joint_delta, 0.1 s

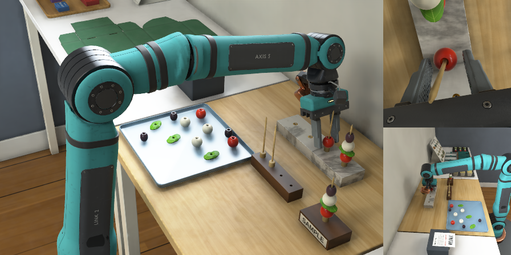R joints -1 2 98 -17 80 -86, 680 -51 58, 0 -29 -96, -100 -1 0, 41. Camera -93 -864 834, 37 74 -57, 90 -44 0

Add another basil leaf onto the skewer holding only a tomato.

R500500492500508498500
